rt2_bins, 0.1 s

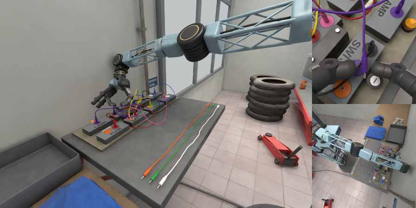R 914 -58 65, -24 63 -74, 93 36 0, 20, tips 0 -23 158, 30 124 157, 0 20 160, -30 124 157. Base. Camera 416 526 378, 39 -84 -39, -91 -40 -5

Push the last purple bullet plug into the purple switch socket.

0 128 128 128 129 128 129 223 128 128 128 128 128 128 128 128 128 128 128 128 128 128 128
